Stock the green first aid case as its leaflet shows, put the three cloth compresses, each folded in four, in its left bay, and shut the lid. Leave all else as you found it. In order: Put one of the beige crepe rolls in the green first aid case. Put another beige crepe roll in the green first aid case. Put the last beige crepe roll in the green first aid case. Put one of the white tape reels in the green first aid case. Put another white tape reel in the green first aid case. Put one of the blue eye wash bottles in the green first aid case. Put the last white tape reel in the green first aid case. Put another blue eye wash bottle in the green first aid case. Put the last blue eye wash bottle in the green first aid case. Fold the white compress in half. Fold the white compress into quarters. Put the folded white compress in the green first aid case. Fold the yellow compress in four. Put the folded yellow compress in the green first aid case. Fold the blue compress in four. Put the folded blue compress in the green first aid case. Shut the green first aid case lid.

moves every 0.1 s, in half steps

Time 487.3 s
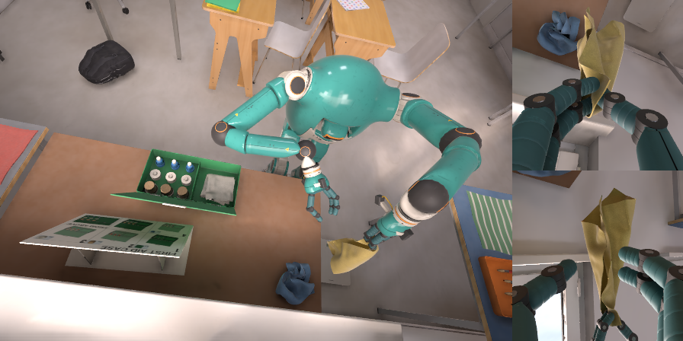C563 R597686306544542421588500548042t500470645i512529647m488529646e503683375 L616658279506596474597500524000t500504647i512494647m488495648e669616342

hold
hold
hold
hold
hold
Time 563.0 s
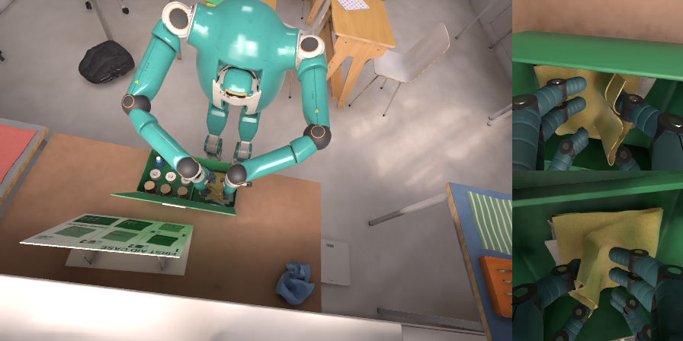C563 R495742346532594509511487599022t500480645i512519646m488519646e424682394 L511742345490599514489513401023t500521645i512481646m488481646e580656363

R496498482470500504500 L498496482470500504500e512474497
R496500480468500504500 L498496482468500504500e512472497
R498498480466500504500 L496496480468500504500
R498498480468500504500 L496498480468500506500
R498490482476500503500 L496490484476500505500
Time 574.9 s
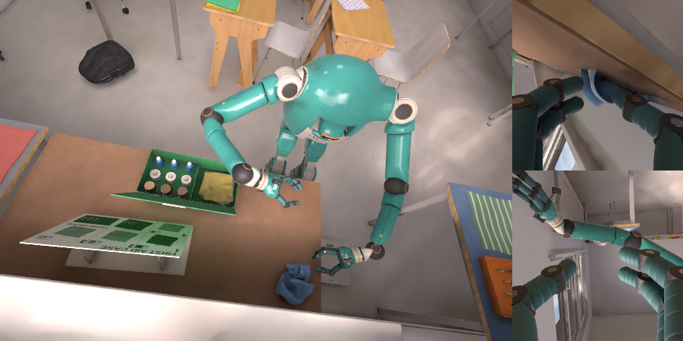C563 R576699326593534486515500599042t500470645i512529646m488529646e490697401 L611749270411541481534534412028t500523645i512478646m488478647e694710348

L494502501
L492502499
L490504499
L488504499
L490502499
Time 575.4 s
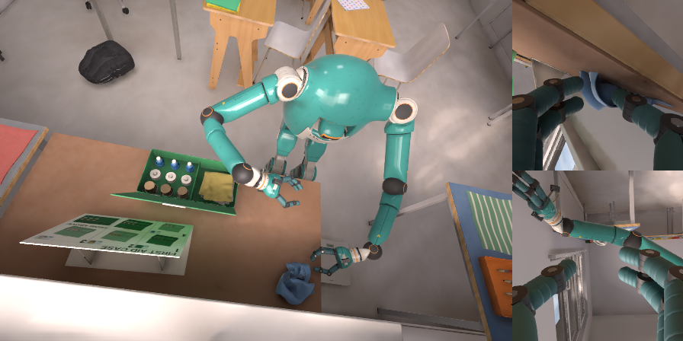C563 R576699326593534486515500599042t500470645i512529646m488529646e490697401 L609750270411541481534534412028t500523645i512478646m488478647e692710348

L490502501
L488504501
L488502499
L490502499
L490502499
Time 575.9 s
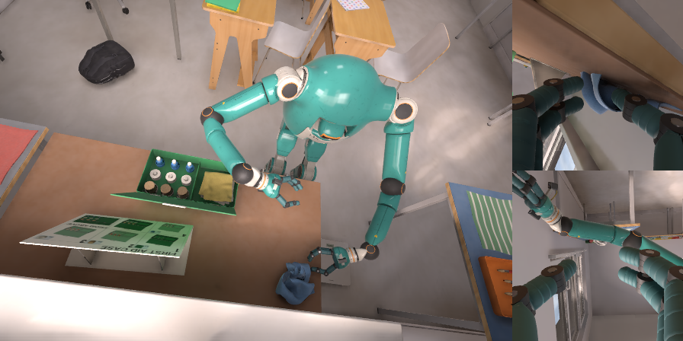C563 R576699326593534486515500599042t500470645i512529646m488529646e490697401 L606750270411541481534534412028t500523645i512478646m488478647e690710347

L488502499
L488500499
L490500499
L490500499
L488500499
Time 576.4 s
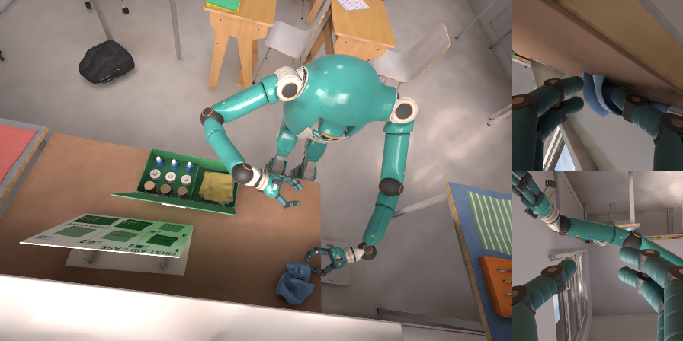C563 R576699326593534486515500599042t500470645i512529646m488529646e490697401 L603750270411541481534534412028t500523645i512478646m488478647e687710347

L488500499
L490500499
L490500499
L490500499
L490500499
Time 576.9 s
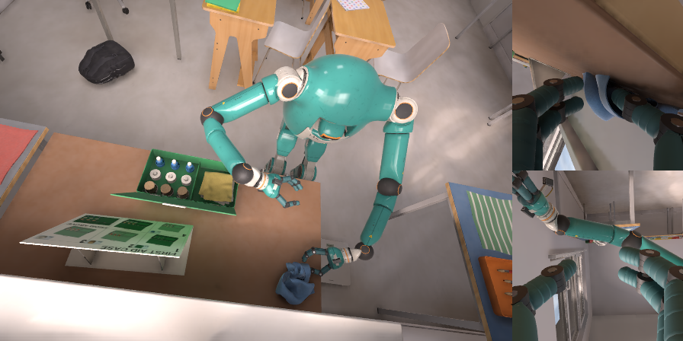C563 R576699326593534486515500599042t500470645i512529646m488529646e490697401 L600750270411541481534534412028t500523645i512478646m488478647e685710346

hold
L498500500
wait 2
Lt500495500i500505500m500505500
hold
Lm500505500
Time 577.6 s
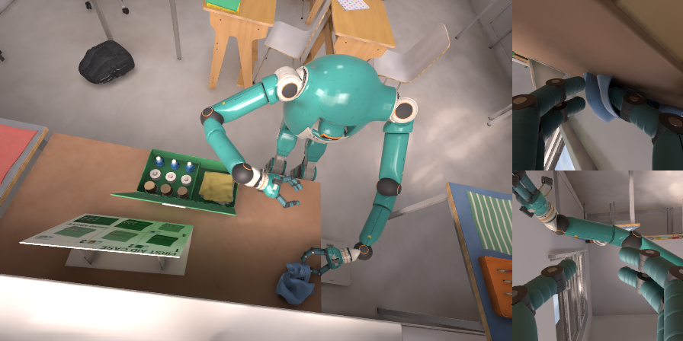C563 R576699326593534486515500599042t500470645i512529646m488529646e490697401 L599750270411541481534534412022t500520645i512481646m488481647e684710346

Lt500495500i500505500m500505500
Lt500495500i500505500m500505500
Lm500505500
Lt500495500i500505500m500505500
Lt500495500i500505500m500505500
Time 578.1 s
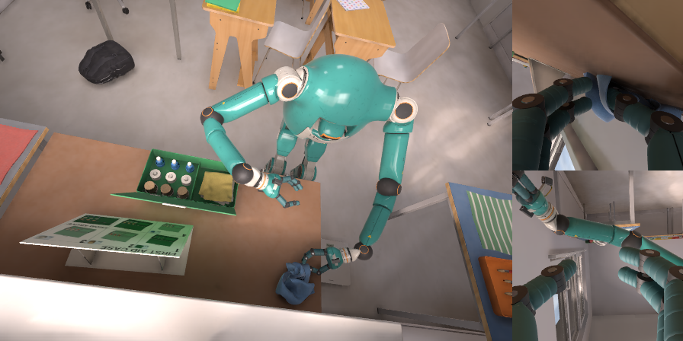C563 R576699326593534486515500599042t500470645i512529646m488529646e490697401 L599750270411541481534534412009t500513645i512487646m488488647e684710346

Li500505500m500505500
Lt500495500i500505500m500505500
Lt500495500i500505500m500505500
Li500505500m500505500
Lt500495500i500505500m500506500
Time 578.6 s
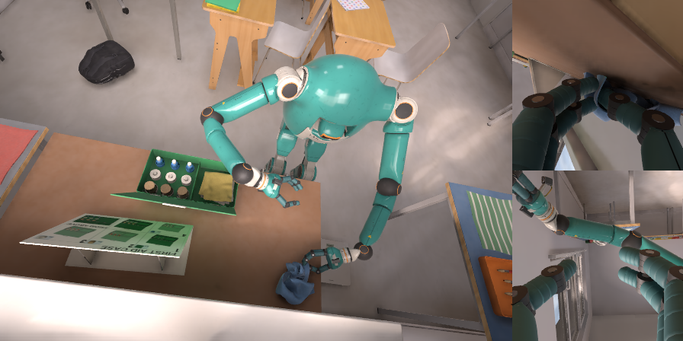C563 R576699326593534486515500599042t500470645i512529646m488529646e490697401 L599750269411541481534534412000t500508646i512493648m488494648e684710346

Lt500494499i500506499m500506499
Lt500496499i500503499m500503499
Lt500492496i500507497m500507497
Lt500489495i500510496m500510496
hold
Lt500489495
Lm500509496
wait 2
L502492500500500498500
L502482500499500494500
L504464500499500488500
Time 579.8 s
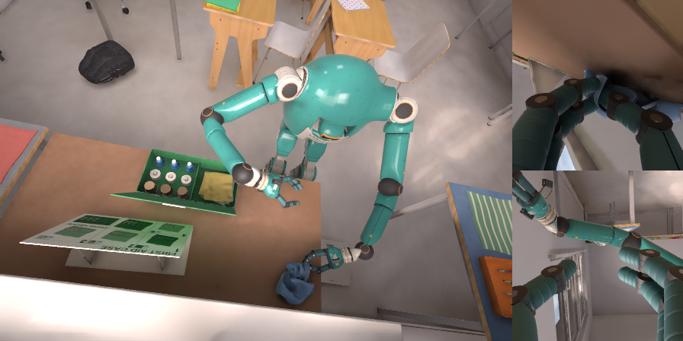C563 R576699326593534486515500599042t500470645i512529646m488529646e490697401 L599748269412542481535533412000t500507647i512494648m488496648e686709345

L506452501498502484500
L508444503496506480500
L507446505493508479500
L507446507489512479500
L507452509487514479500
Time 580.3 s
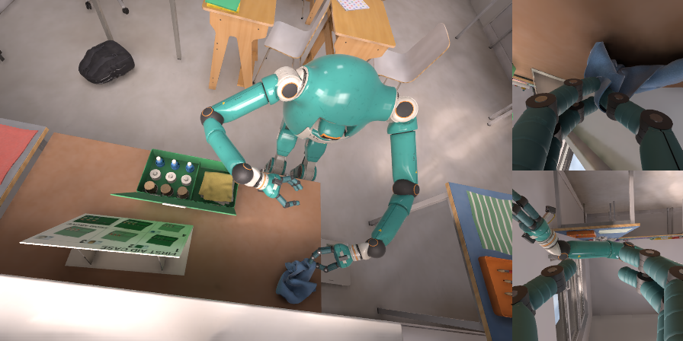C563 R576699326593534486515500599042t500470645i512529646m488529646e490697401 L601735271420557483535522409000t500507647i512494648m488496648e695697340

L507454507485516480500
L507454507485516480500
L505454507487516479500
L505454509487518479500
L505454509485518480500
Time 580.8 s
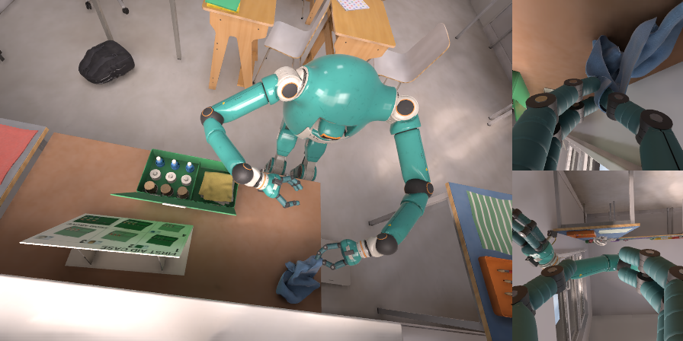C563 R576699326593534486515500599042t500470645i512529646m488529646e490697401 L603723273430570486523503403000t500507647i512494648m488496648e697685335

L507454509485516480500
L507452511487514477500
L508450513491514477500
L508448519495512476500
L511446523497508476500
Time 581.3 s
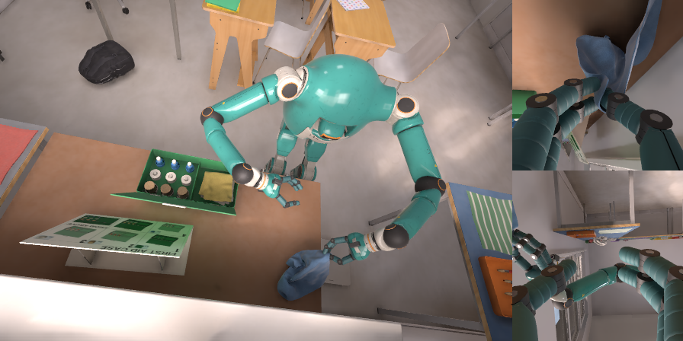C563 R576699326593534486515500599042t500470645i512529646m488529646e490697401 L606709277444582487509490401000t500507647i512495648m488496648e696672332

L511444527497508474500
L511442527499506474500
L511442527499506474500
L513444527501506474500
L514444529501506474500
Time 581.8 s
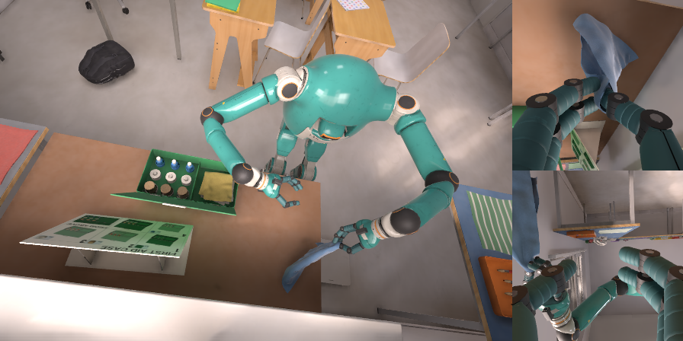C563 R576699326593534486515500599042t500470645i512529646m488529646e490697401 L610694285464593488500487401000t500507647i512495648m488496648e692657331

L512444529499506474500
L512444531499506474500
L512446533501504472500
L514450535503502471500
L515452538505502473500
